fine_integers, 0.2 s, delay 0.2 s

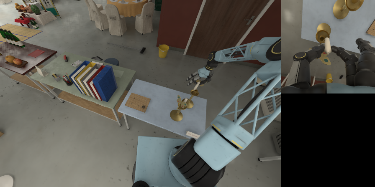R 724 -279 377, 0 4 -100, 6 100 4, 15, tips 0 -22 175, 30 94 176, 0 17 177, -30 95 176. Base. Camera 13 208 1133, 59 4 -81, 7 -100 0
72434,-27899,37712,-886,-31360,-578,1540,0,-2163,17482,3034,9393,17593,0,1707,17673,-3034,9505,17641,0,0,0

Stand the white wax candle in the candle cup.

73006,-30637,37240,-1004,-31364,-452,0,0,-460,16784,3034,9402,17586,0,-893,16473,-3034,9468,17657,5,-3,3
